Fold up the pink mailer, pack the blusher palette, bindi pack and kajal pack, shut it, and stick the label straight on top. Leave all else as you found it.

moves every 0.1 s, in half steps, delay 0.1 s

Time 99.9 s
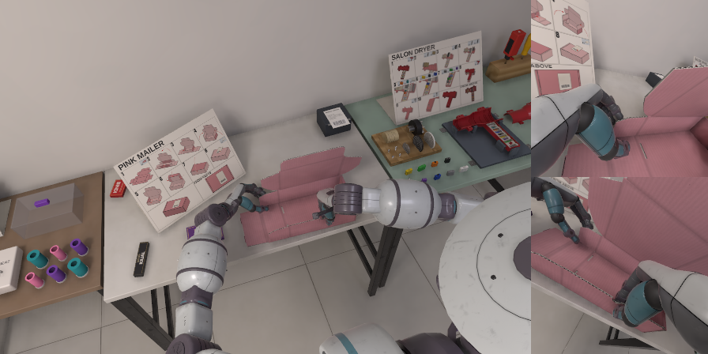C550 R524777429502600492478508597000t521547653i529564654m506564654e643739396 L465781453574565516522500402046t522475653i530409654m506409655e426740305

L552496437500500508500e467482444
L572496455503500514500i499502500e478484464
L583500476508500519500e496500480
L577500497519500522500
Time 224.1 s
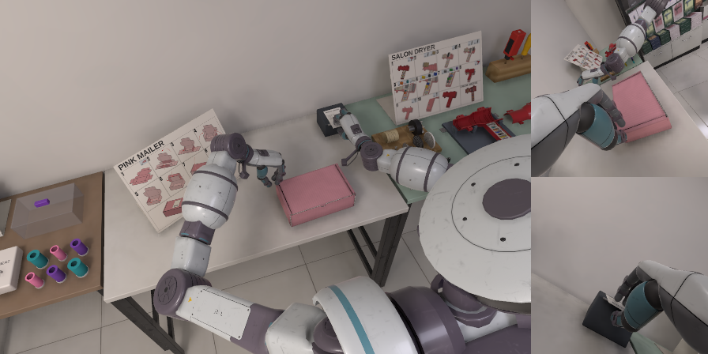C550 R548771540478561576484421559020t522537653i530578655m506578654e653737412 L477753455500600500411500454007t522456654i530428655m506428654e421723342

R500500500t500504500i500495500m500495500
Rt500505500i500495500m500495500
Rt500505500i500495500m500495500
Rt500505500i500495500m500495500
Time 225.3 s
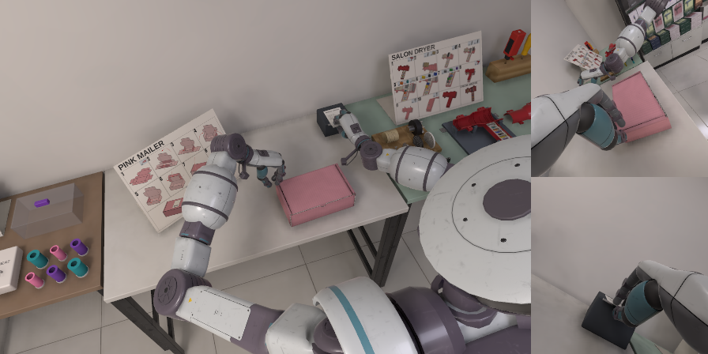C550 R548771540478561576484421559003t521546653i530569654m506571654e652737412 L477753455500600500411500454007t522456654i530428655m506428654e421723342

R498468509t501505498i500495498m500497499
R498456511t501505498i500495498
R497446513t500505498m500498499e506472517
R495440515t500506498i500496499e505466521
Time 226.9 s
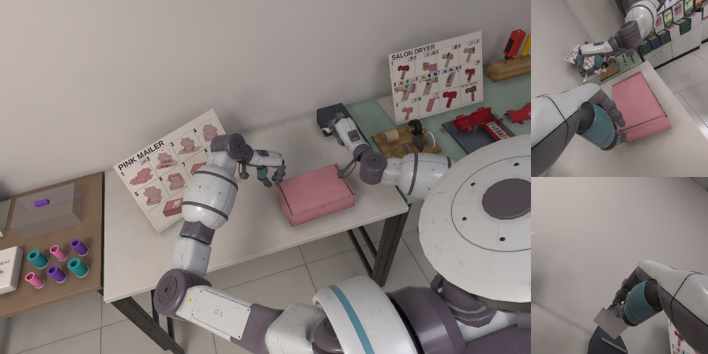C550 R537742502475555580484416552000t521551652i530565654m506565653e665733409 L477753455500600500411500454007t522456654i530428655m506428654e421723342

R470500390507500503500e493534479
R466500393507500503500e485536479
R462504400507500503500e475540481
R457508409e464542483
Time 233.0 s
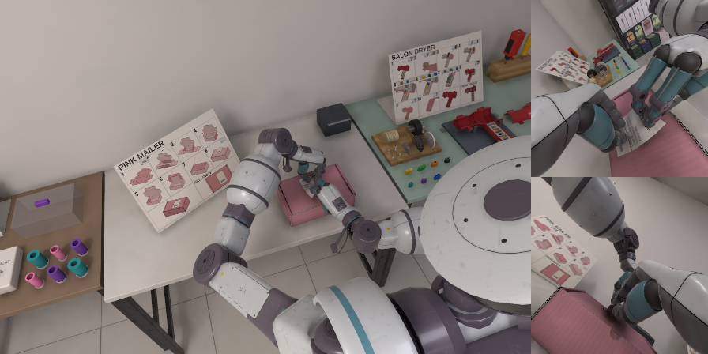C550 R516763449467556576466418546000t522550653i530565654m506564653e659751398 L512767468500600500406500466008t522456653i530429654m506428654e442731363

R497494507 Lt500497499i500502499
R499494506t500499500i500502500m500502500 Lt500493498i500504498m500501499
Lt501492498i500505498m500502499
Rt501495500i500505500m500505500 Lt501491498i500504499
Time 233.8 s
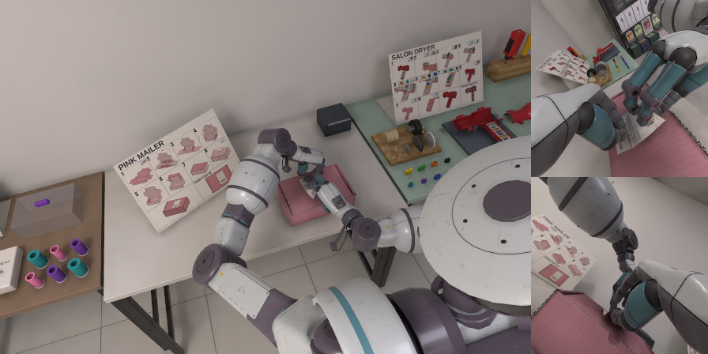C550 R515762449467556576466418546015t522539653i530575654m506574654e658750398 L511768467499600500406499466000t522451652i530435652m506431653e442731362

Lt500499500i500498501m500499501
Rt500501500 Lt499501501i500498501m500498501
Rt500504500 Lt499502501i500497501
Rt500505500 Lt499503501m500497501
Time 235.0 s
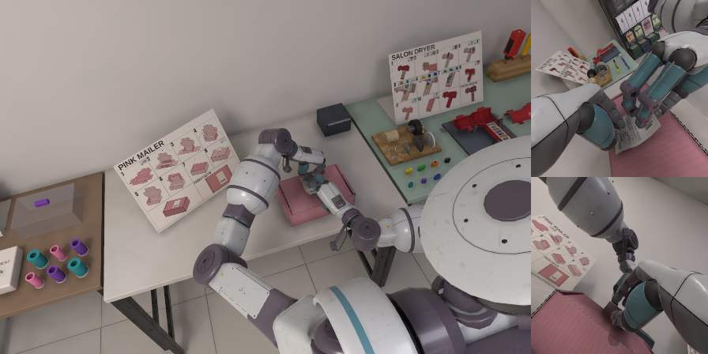C550 R515762450467556576466418546019t522538653i530577654m506577654e658750398 L512768468500600500406500466000t522451652i530432653m506430653e442731362

R500502500 L500524500
R502502500 Lt499503501
R502500498
hold
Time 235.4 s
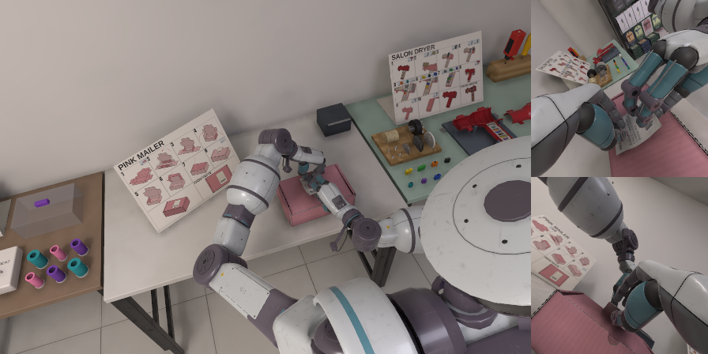C550 R516762449467556576466418546019t522538653i530577654m506577654e659750398 L512768468500600500406500466000t522451652i530432653m506430653e442731362

R500502500
R500502500e503496503
R502500498e503496503
hold
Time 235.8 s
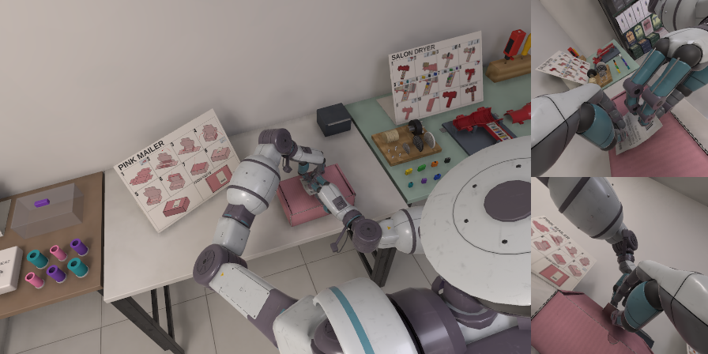C550 R516762448467556576466418546019t522538653i530577654m506577654e659750398 L512768468500600500406500466000t522451652i530432653m506430653e442731362

R500502500
R500502500
R500500498
R502500500
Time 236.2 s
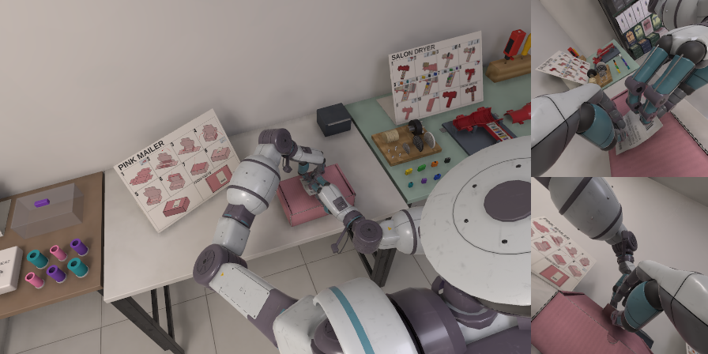C550 R516761447467556576466418546019t522538653i530577654m506577654e659750398 L512768468500600500406500466000t522451652i530432653m506430653e442731362

R502502500
R500502500
R500502498
hold
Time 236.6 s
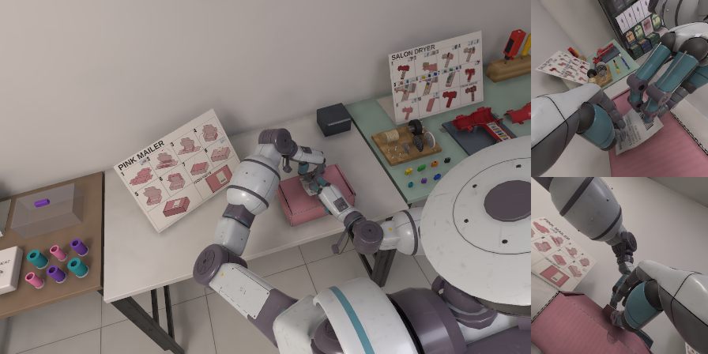C550 R516761446467556576466418546019t522538653i530577654m506577654e659750398 L512768468500600500406500466000t522451652i530432653m506430653e442731362

R502502500
R502500500
R502500498
hold
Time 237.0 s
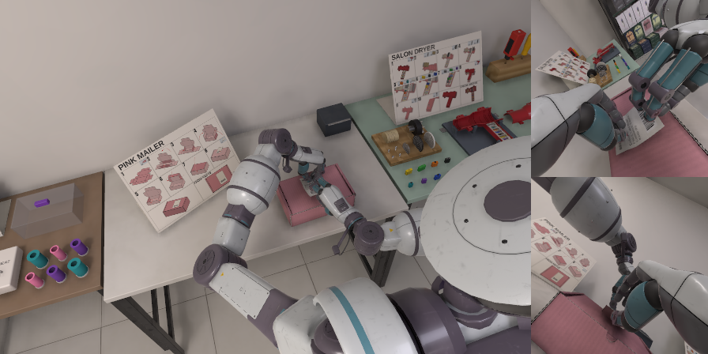C550 R517761445467556576466418546019t522538653i530577654m506577654e660750397 L512768468500600500406500466000t522451652i530432653m506430653e442731362

R500502500
hold
hold
hold
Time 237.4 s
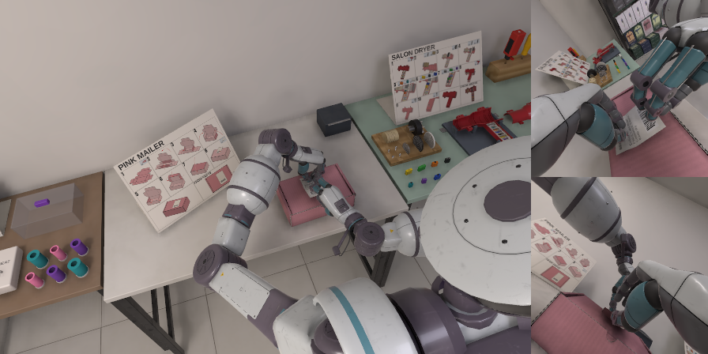C550 R517761445467556576466418546019t522538653i530577654m506577654e660751397 L512768468500600500406500466000t522451652i530432653m506430653e442731362

R500502500
R502502498
hold
R502502500
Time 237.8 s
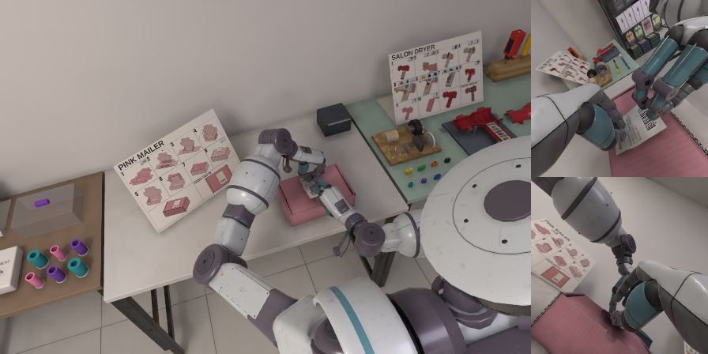C550 R517761444467556576466418546019t522538653i530577654m506577654e660751397 L512768468500600500406500466000t522451652i530432653m506430653e442731362

R500502500
R500502498
R502502498
hold
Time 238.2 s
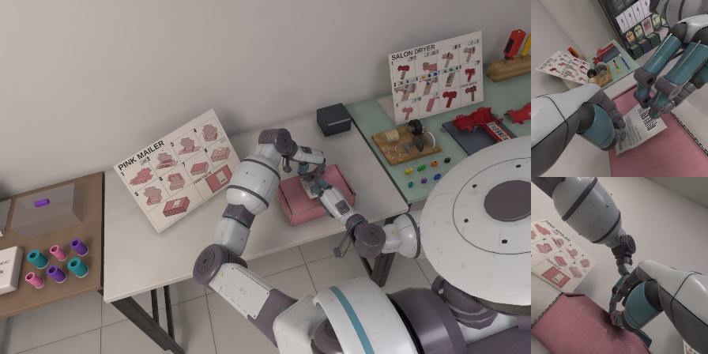C550 R517761443467556576466418546019t522538653i530577654m506577654e660751396 L512768468500600500406500466000t522451652i530432653m506430653e442731362

R502502500
R500502498
R500502498
R500502500e501496504
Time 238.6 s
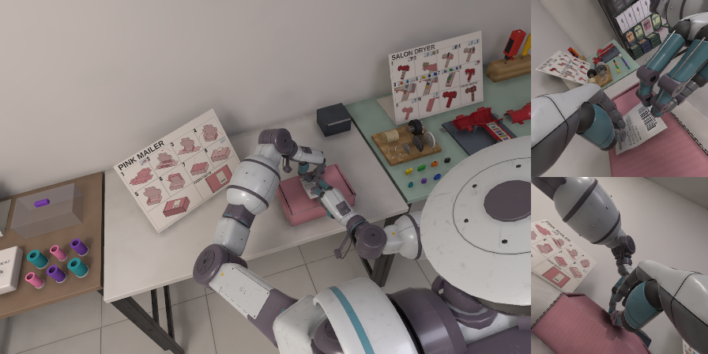C550 R518761442467556576466418546019t522538653i530577654m506577654e661751396 L512768468500600500406500466000t522451652i530432653m506430653e442731362

R500502500
R500502502
hold
hold
R511486494 L500504500
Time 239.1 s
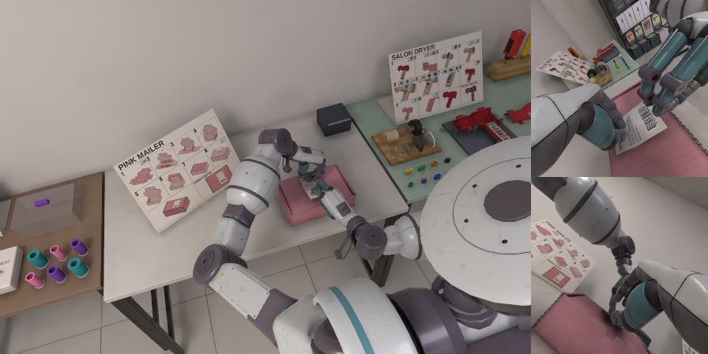C550 R518761442467556576466418546019t522538653i530577654m506577654e661751396 L512768468500600500406500466000t522451652i530432653m506430653e442731362

R526470486 L500486498t499504501i500496501
R548464496492500500500e548468502 L505478485t500506501i500495501m500496501
R570466511484500501500e568448503 L510478469t500506501i500496501m500496501
R591470525478500501500e590430501 L512492454i500497500
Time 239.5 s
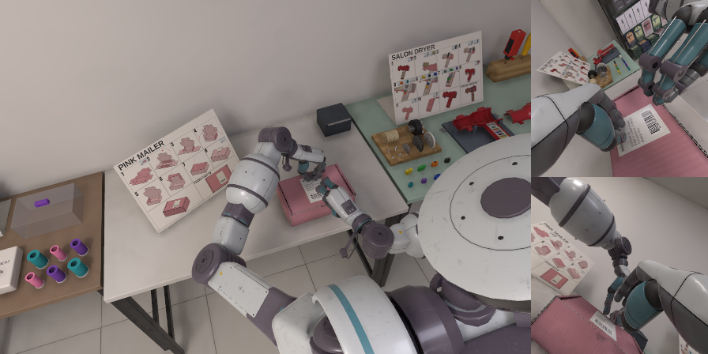C550 R523756440467558575466419548019t522538653i530577654m506577654e666748396 L512765467500600500406500466007t521455653i530428654m506428654e441730362

R603476531473500498500e603414496 L512504454
R609476540470494492500e615386493 L510518469m500499500
R610478543468486486500e622364486 L503528487
R608484544469480482500e616368468 L502534498
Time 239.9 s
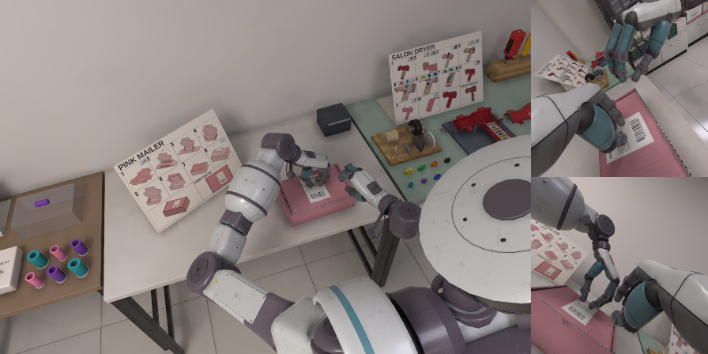C550 R541750445467569565466427560019t522538653i530577654m506577654e688729396 L515764459500600501406500466014t521459653i530425654m506425655e438732357

R604484545469476480500e602366461 L500532500
R595486541471474482500 L500526500
R577488534474478485500
R551496526481486490500
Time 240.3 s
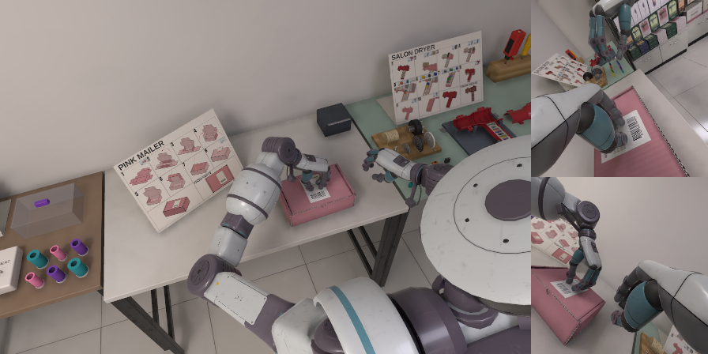C550 R566746454469586541446449567019t522538653i530578654m506577654e709701389 L515767458500600501406500466014t522460653i530425654m506425654e438733356

R522498518
L498516500
R499502504 L498496500
R498500502500498498500 L501482494i500499500
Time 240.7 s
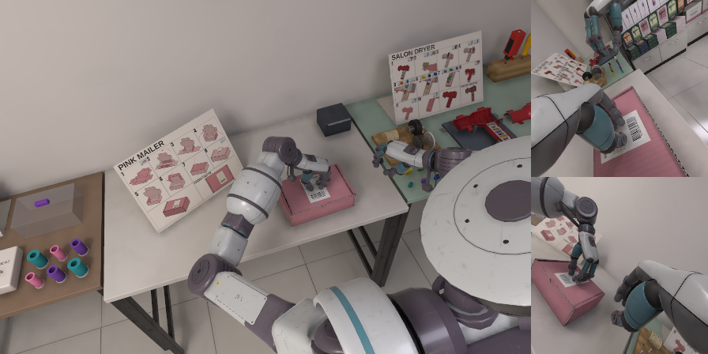C550 R573745456471590532440457567019t522538653i530577654m506577654e713693386 L515767458499600500406499466014t521460653i530425654m506425654e438733356

L506476480
R500500500500500500500 L511482465
L513496456
L511508465
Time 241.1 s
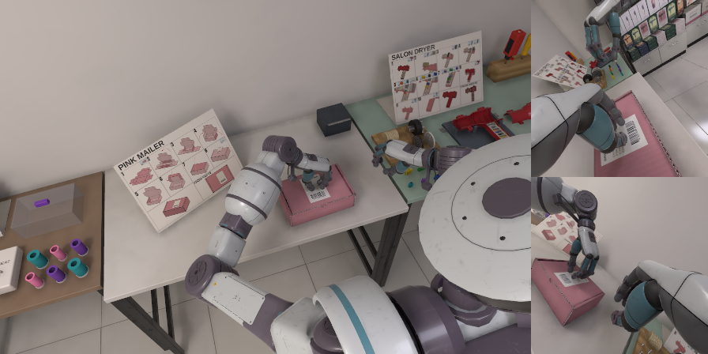C550 R573745457471590532439457566019t522538653i530577654m506577654e713693387 L516764455500600500406500466015t521460653i530424654m506424655e436733354

R500502500 L504522483
L503534495
L500536500
L500526500
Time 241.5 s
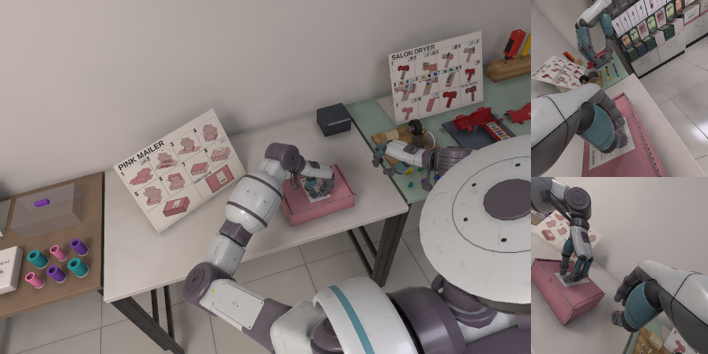C550 R573745456471590532439457567019t522538653i530577654m506577654e713693386 L517766449500600500406500466015t521460653i530424654m506424655e435735351

L500526500
hold
hold
L500512500
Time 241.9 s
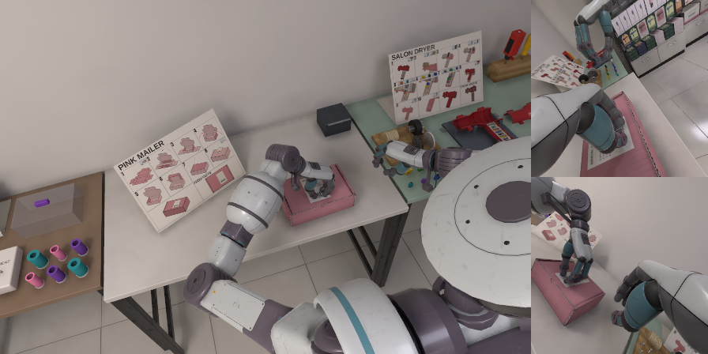C550 R573745456471590532439457567019t522538653i530577654m506577654e713693386 L517768449500600500406500466015t521459653i530424654m506425654e436735351

L500492500i500501500
L496478511
L492472528
L489482541
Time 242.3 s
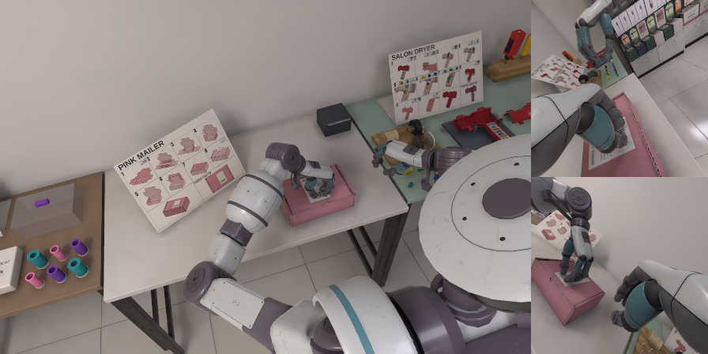C550 R573746457471590531439457567019t522538653i530577654m506577654e713693386 L517766450500600500406500466014t521460653i530425654m506425655e435734352

L486498548
L483500553
L483502553
L485508544
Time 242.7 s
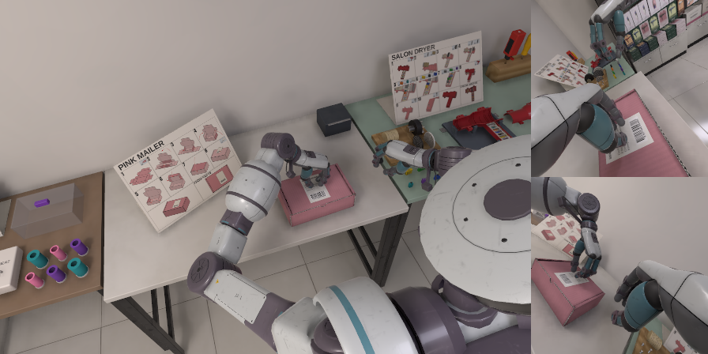C550 R573745456471590532439457567019t522538653i530577654m506577654e713693386 L514764460500600500406500466014t521460653i530425654m506425655e439732358

L492518528
L497530513i500499500
L499534504
L500528500
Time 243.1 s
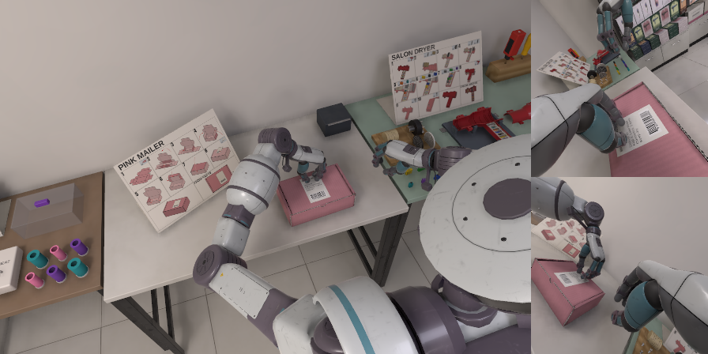C550 R573745457471590532439457567019t522538653i530577654m506577654e713693386 L512766467500600500406500466014t521460653i530425654m506425655e442731362

L500526498
hold
L500526500
hold
